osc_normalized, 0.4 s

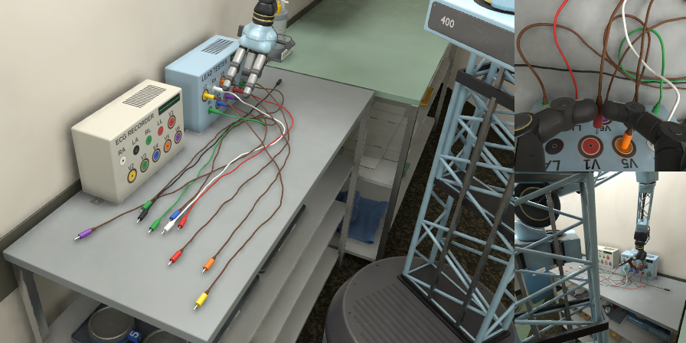R 344 -568 107, 16 -1 -99, 76 64 11, 3, tips 0 -15 158, 30 123 158, 0 11 161, -30 126 156. Base. Camera 1052 678 790, -42 -70 -57, -87 49 4

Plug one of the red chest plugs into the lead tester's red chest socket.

[0.004, -0.007, -0.007, 0.000, 0.000, 0.000, 1.00, 0.000, 0.000, 0.000, 0.000, 0.000, 0.000, 0.000, 0.000, 0.000, 0.000, 0.000, 0.000, 0.000, 0.000, 0.000]
